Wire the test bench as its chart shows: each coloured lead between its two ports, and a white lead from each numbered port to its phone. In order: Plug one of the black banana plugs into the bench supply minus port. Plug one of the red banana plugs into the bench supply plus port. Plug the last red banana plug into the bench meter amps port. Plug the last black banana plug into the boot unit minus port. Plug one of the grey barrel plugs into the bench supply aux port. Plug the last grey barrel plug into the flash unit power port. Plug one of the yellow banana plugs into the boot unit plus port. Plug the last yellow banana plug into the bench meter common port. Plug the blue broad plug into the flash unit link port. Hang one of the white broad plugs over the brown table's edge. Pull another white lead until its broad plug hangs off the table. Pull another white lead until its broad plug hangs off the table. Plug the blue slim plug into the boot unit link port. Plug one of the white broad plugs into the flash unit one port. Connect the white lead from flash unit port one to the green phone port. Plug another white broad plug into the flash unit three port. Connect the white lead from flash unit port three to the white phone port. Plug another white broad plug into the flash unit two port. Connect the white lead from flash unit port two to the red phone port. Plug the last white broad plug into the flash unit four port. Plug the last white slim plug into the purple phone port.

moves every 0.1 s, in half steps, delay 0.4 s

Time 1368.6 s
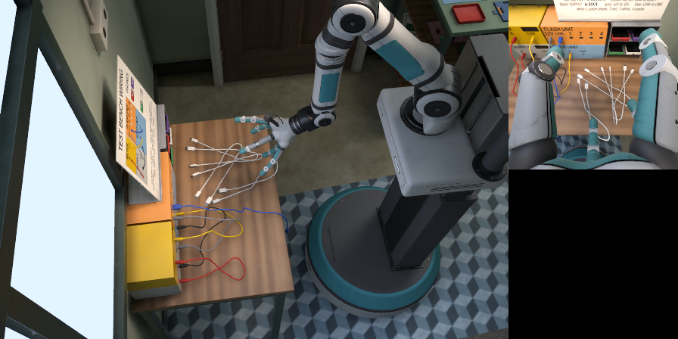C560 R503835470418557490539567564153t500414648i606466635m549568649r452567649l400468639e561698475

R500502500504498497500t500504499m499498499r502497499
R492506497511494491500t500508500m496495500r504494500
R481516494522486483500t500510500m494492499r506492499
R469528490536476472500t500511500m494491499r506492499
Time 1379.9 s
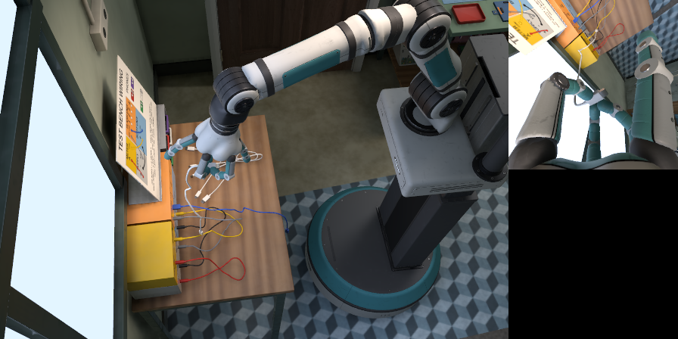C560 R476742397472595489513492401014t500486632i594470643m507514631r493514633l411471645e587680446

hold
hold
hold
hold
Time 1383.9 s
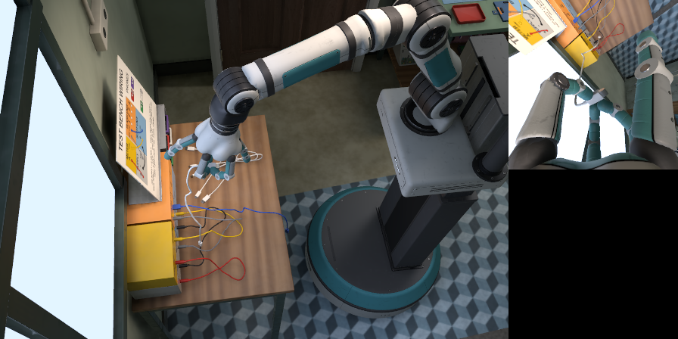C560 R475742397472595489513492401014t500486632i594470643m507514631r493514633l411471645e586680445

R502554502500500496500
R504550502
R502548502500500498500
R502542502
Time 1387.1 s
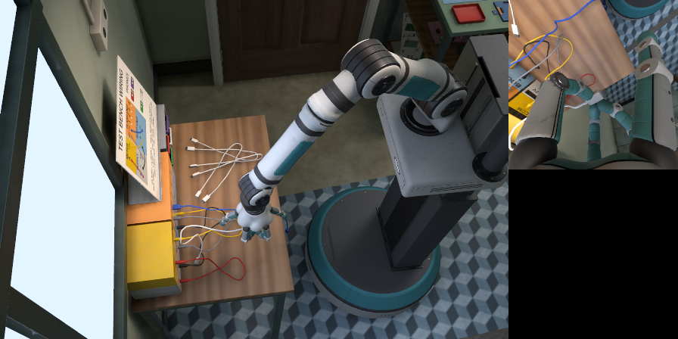C560 R507843401499600500511500401014t500486632i594470643m507514631r493514633l411471645e565701431

R593586514493506511500
R593584512488510517500
R589578511487510525500
R579572510490508531500
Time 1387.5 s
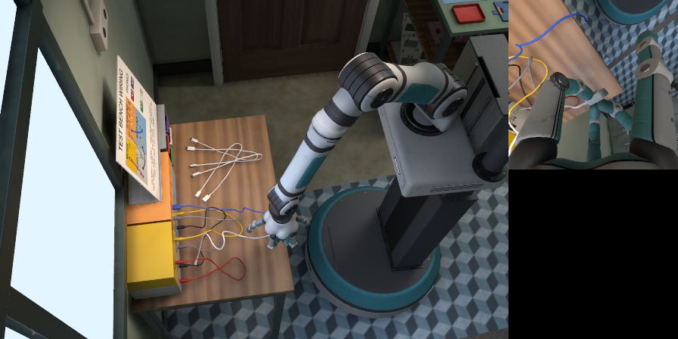C560 R524860403499600499510499400014t500486632i594470643m507514631r493514633l411471645e564705427

R560562505500500534500
R542554503509494537500
R528556505511494544500r504487490
R516566504506496549500
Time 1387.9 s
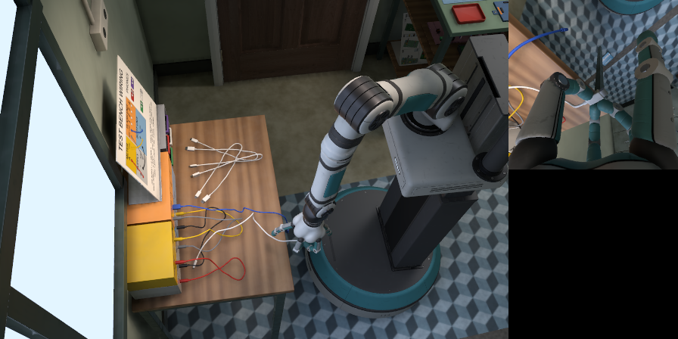C560 R544880405481598491503492400014t500486632i594470643m507514631r494514633l411471645e562717415

R510572503502496551500
R506572501496496548500
R506572503495496540500
R508574503495498522500
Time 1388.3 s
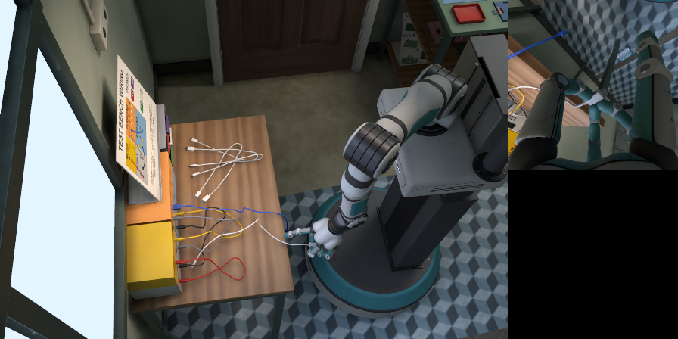C560 R550893406452587496508500400014t500486632i594470643m507514631r494513633l411471645e570738396

R508568501497500508500
R506552499
R504534499
R502514500
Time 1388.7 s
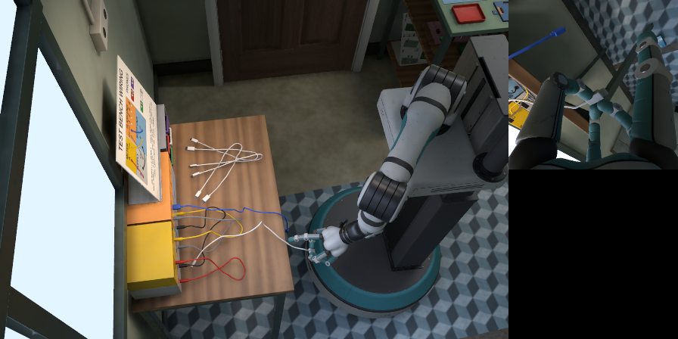C560 R551907406431572492511500401014t500486632i594470643m507514631r494513633l411471645e578761387

R502502502m496490493r506488491
hold
hold
hold
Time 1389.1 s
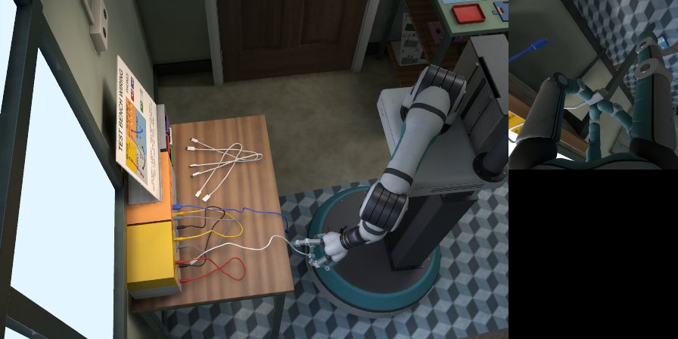C560 R551917406429570492511500401014t500486632i594470643m507514631r494513633l411471645e582774387

hold
R498498500
hold
hold
hold
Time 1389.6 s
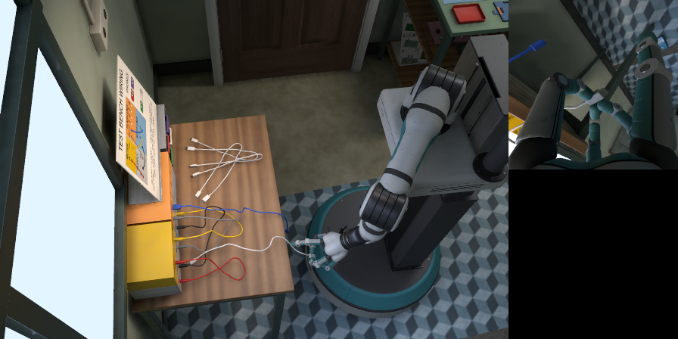C560 R552917406430571492511499401014t500486632i594470643m507514632r494514633l411471645e582775387

Ri501499499r505488491l499499499
Rt500506494i507497495m499495496r501493494l491497495
Rt500497498i514495490m504501499r496501498l482494488
Rt500493501m506504501r493504500l483494489
Rt500492501i511497491m507505502r493505500l487496491
Ri508498493m504504502l493498494
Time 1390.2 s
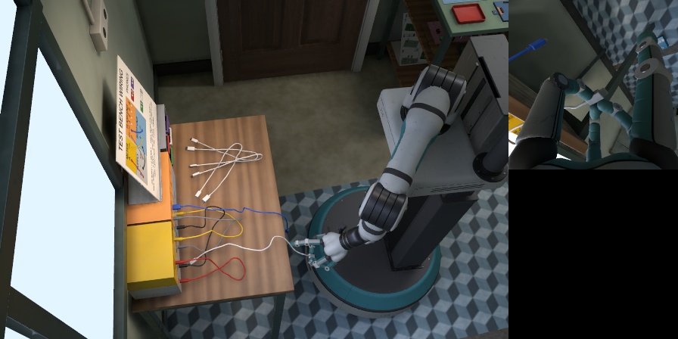C560 R551917406430571492511499401014t500486632i594470643m507514632r494514633l411471645e581775387

Rt500498500r498502500l494498495
hold
hold
Rr501500500
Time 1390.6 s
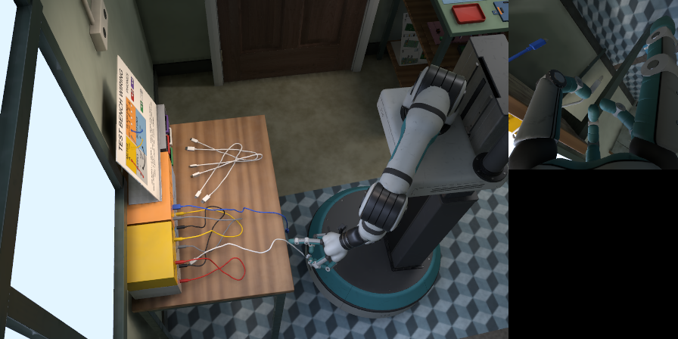C560 R551917406430571492511499401024t500480632i607465634m512516632r488516632l393465634e581775387

hold
hold
hold
hold
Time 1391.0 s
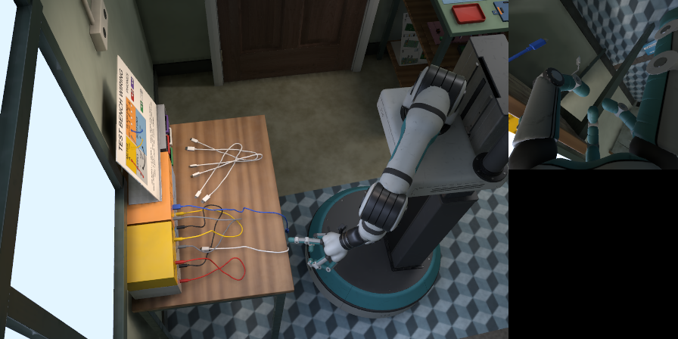C560 R551917406430571492511499401029t500478632i613464629m513518633r487518632l387463629e581775387

hold
hold
hold
hold
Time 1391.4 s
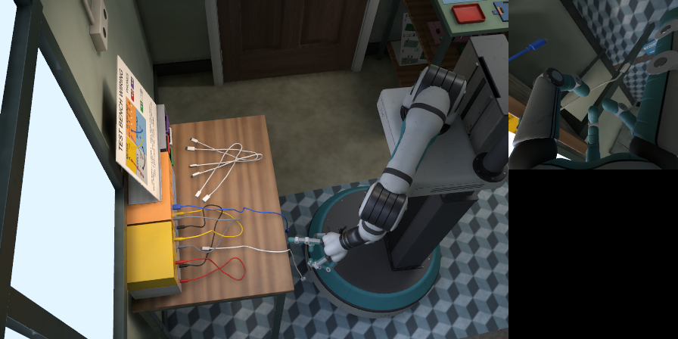C560 R551917406430571492511499401029t500478632i613464629m513518633r487518632l387463629e581775387

hold
hold
hold
hold
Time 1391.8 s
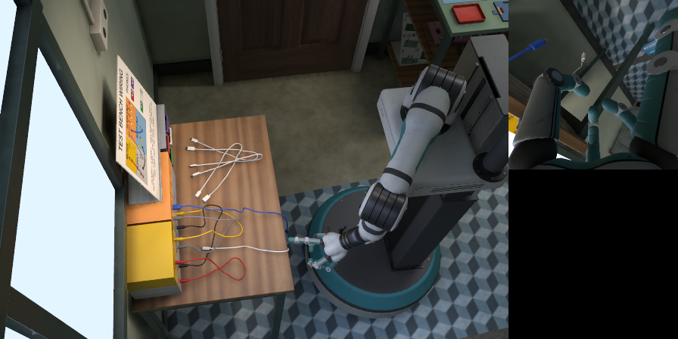C560 R551917406430571492511499401029t500478632i613464629m513518633r487518632l387463629e581775387

hold
hold
hold
hold
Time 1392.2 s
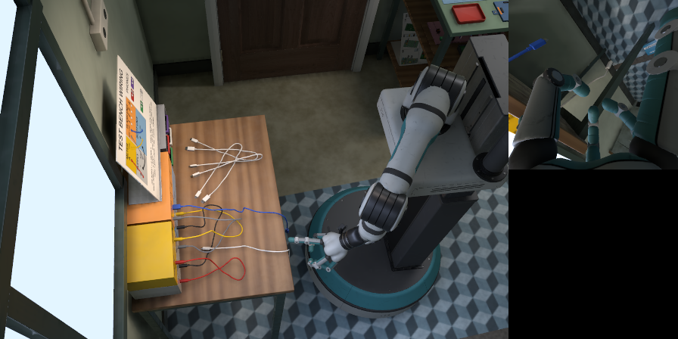C560 R551917406430571492511499401029t500478632i613464629m513518633r487518632l387463629e581775387

hold
hold
hold
hold
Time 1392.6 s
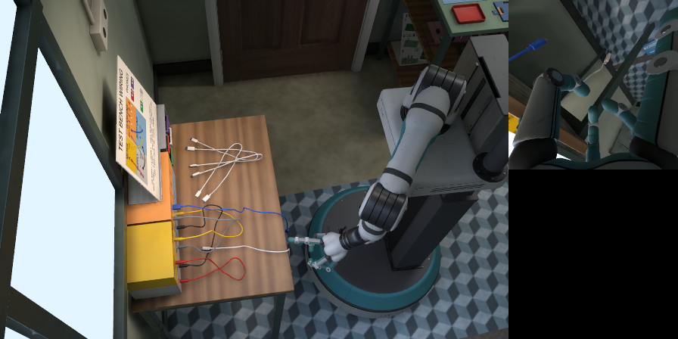C560 R551917406430571492511499401029t500478632i613464629m513518633r487518632l387463629e581775387

hold
hold
hold
hold
